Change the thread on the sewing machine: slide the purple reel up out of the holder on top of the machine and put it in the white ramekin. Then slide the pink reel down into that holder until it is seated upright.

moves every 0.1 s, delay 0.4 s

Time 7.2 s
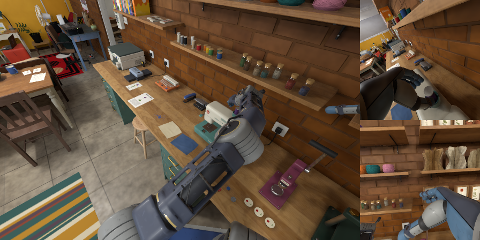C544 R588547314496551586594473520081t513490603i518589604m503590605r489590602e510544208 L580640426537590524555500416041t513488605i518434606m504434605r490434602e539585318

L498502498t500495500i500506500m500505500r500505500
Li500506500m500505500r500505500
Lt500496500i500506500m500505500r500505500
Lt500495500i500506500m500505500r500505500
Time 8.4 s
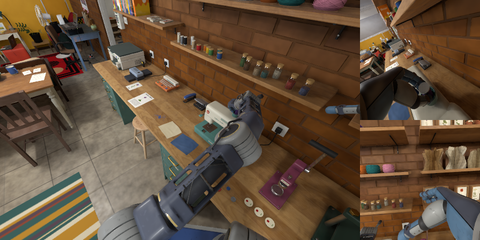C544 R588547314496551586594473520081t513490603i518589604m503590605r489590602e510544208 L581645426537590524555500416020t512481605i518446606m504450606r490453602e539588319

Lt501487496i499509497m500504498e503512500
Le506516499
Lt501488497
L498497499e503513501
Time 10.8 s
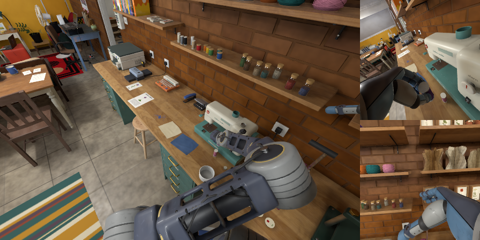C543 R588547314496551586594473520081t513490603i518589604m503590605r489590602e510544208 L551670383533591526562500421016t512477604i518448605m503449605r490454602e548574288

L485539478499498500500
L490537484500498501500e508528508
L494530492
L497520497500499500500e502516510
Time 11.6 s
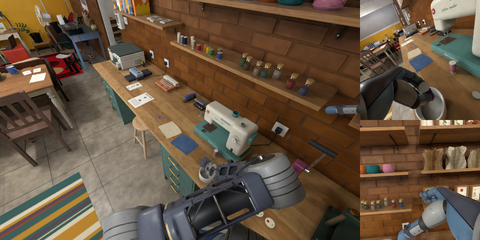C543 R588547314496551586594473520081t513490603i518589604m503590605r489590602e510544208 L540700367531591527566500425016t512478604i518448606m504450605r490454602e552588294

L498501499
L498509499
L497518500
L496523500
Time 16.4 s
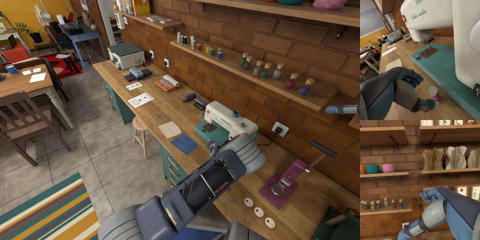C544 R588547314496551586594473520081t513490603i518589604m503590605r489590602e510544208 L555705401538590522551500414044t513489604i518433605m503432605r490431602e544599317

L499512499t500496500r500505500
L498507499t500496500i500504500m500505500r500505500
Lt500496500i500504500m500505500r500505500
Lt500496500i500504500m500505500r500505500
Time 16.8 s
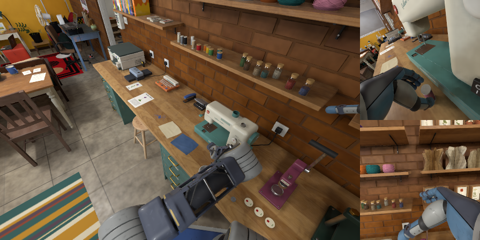C544 R588547314496551586594473520081t513490603i518589604m503590605r489590602e510544208 L557713402538590522551500414036t513484604i518437605m503435605r490437602e545609316

Lt500496500i500504500m500505500r500505500
Lt500496500i500504500m500505500r500505500
Lt500496500i500504500m500505500r500505500
Lt499498500i500502500m500505500r500505500
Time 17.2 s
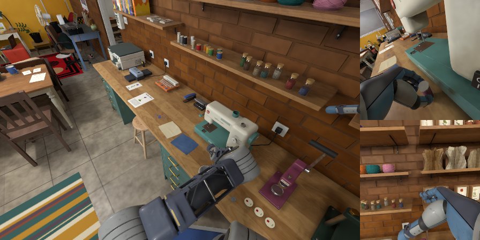C544 R588547314496551586594473520081t513490603i518589604m503590605r489590602e510544208 L557715402538590522551500414026t513480605i518442605m504442605r490443602e545611317

Lt500501500i500499500m500505500r500505500
Lr500505500
Lt500491498i499504499m500501499r500501500
L499498499t501486497i499506499m500501499
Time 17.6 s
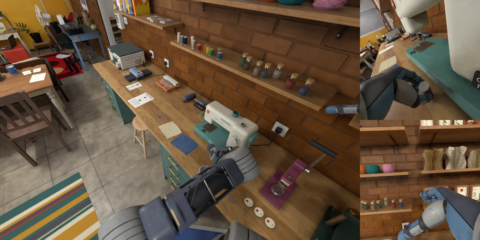C544 R588547314496551586594473520081t513490603i518589604m503590605r489590602e510544208 L557715402538590522550500414019t513478605i518444605m504448606r490449602e545610317

L499489500t500489498i500505499
L499478500500499500500t500491498i500506499m500503499
L498466500t500490497i500508498m500504498
L498457499t501489497
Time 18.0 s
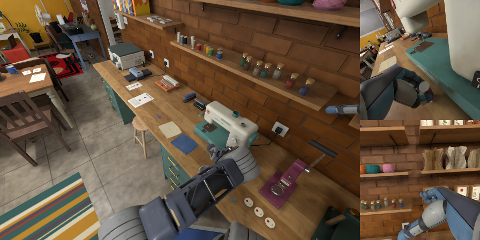C544 R588547314496551586594473520081t513490603i518589604m503590605r489590602e510544208 L557715402538590522550500414017t513476604i517445605m503448606r490453602e545610317

L498450500500500501500t501487497i500509498m500505498r500501500
L498448500499499501500t501487496
L498446501t501486496
L498446501i499509497
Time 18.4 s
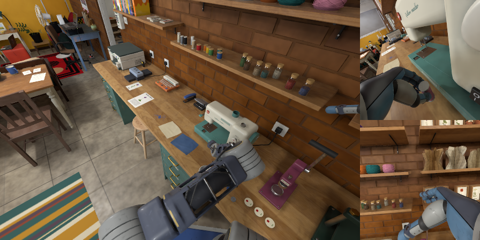C544 R588547314496551586594473520081t513490603i518589604m503590605r489590602e510544208 L556701403537590523551500414016t513476604i518445605m503449605r490452602e545599315

L498446501i499510497m501505498
L498446501500499501500
L500446502t501485496
L503447504t501485495
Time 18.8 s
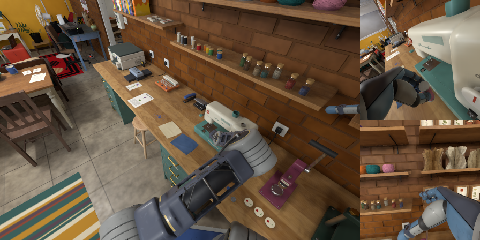C544 R588547314496551586594473520081t513490603i518589604m503590605r489590602e510544208 L556679403536590522552500415016t513475605i518445606m503449605r490453602e543582309

L506448508i499510497m500506498
L510450511500499500500t501484495
L518456517500499501500
L526464523500499501500i499511497
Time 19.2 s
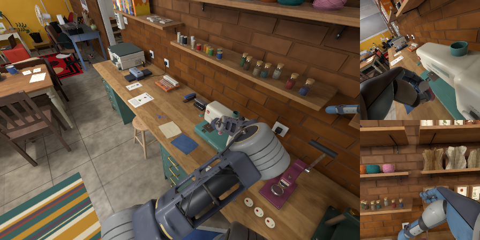C544 R588547314496551586594473520081t513490603i518589604m503590605r489590602e510544208 L557655405536591522553500415016t513475605i518445606m504449605r490453602e542571301

L531476529t501483494i499512496
L534487530500499500500
L530499526
L524507519500500500500
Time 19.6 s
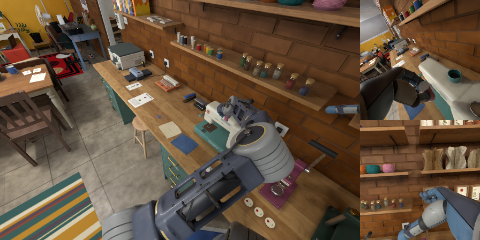C543 R588547314496551586594473520081t513490603i518589604m503590605r489590602e510544208 L565637413534591522554500416015t513475604i518445606m503449606r490453602e543573301

L515511512
L507512506
L502508501
hold
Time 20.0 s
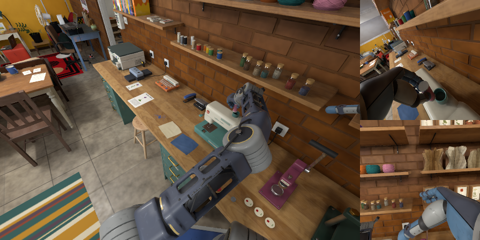C544 R588547314496551586594473520081t513490603i518589604m503590605r489590602e510544208 L578635424533592522555500416015t513475604i517445605m503449606r490453602e541587315

hold
hold
hold
hold
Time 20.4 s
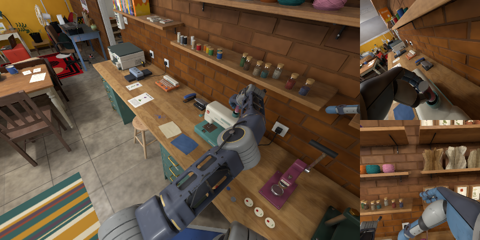C544 R588547314496551586594473520081t513490603i518589604m503590605r489590602e510544208 L581639426533592522555500416015t513475604i517445605m503449606r490453602e541592318

L497498498
hold
hold
hold
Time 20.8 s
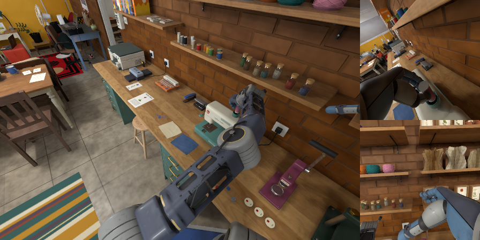C544 R588547314496551586594473520081t513490603i518589604m503590605r489590602e510544208 L581639426533592522555500416015t513475604i517445605m503449606r490453602e541592318

L497501498
L497503498
L497504498
L497505499
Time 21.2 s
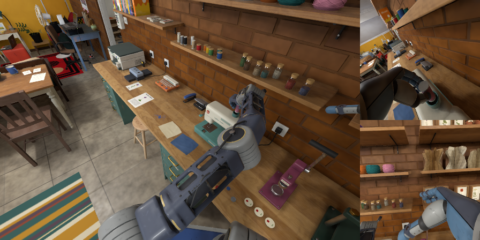C544 R588547314496551586594473520081t513490603i518589604m503590605r489590602e510544208 L580638426534592522555500416015t513475604i517445605m503449606r490453602e541591318

L497505499
L498505498
L498505498
L498505498
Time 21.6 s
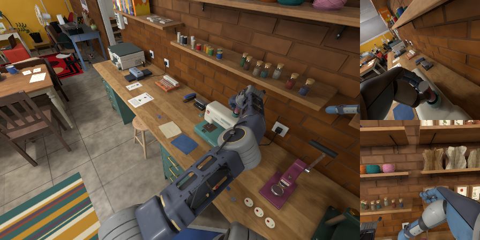C544 R588547314496551586594473520081t513490603i518589604m503590605r489590602e510544208 L580640426533592522555500416015t513475604i517445605m503449606r490453602e541592318

L498505498t500484495i500512496
L498505498
L498505498
L498505498
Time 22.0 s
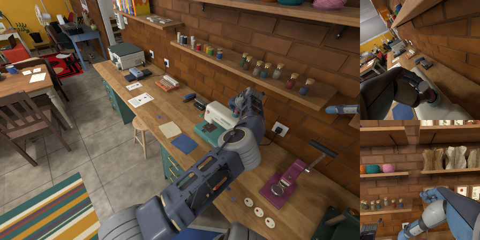C544 R588547314496551586594473520081t513490603i518589604m503590605r489590602e510544208 L580643426533592522555500416015t513475604i517445605m503449606r490453602e541593318

L498504498
hold
hold
L498500498
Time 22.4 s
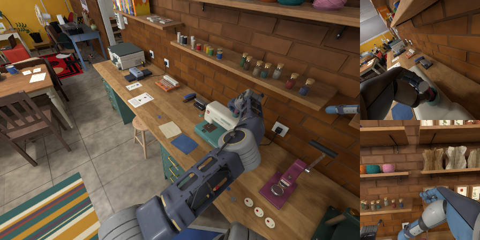C544 R588547314496551586594473520081t513490603i518589604m503590605r489590602e510544208 L580645426533592522555500416015t512475604i518446605m503449606r490453602e542594318

hold
hold
hold
hold
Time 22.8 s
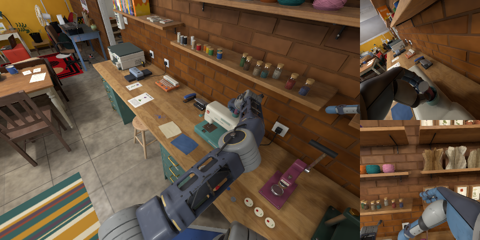C544 R588547314496551586594473520081t513490603i518589604m503590605r489590602e510544208 L580645426534592522555500416015t512476604i518446605m503449606r490453602e542594318

hold
L498499498t502483495
hold
Lt502485496i500509497
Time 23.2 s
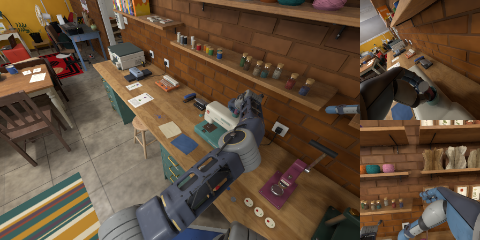C544 R588547314496551586594473520081t513490603i518589604m503590605r489590602e510544208 L580645426533592522555500416015t512476604i518446605m503449606r490453602e542594318

Lt501494499i500504499m500502499
Lt500501500i500499500m500499500r500499500
Lt500503500i500497500m500497500r500497500
Lt500504500i500495500m500495500r500495500
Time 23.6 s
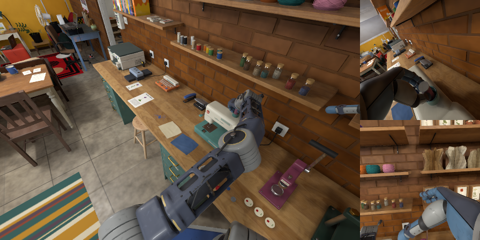C544 R588547314496551586594473520081t513490603i518589604m503590605r489590602e510544208 L580645426533592522555500416015t512476605i518446605m503449606r490453602e542594318

Lt500508500i500491500m500489500r500487500
Lt500505500i500495500m500491500
Lr500490500
hold
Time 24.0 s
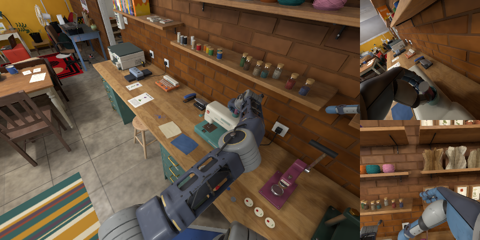C544 R588547314496551586594473520081t513490603i518589604m503590605r489590602e510544208 L580645426533592522555500416022t512479605i518443605m503446606r490450602e542594318

hold
Lt501502500i500498500m500498500r500497500
L498493498t501508500i500492500m500492500r500492500
L497484499t500503500i500498500m500498500r500498500
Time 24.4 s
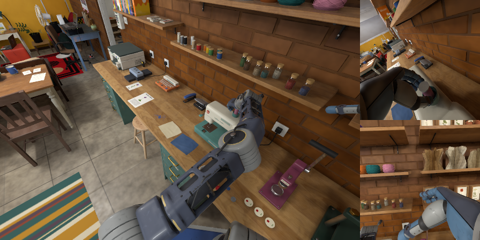C544 R588547314496551586594473520081t513490603i518589604m503590605r489590602e510544208 L580645426533592522555500416033t512484605i518437605m503438606r490438602e542594318

L496475498t500511500i500490500m500489500r500489500
L493470495
L485468488500500499500
L474469481
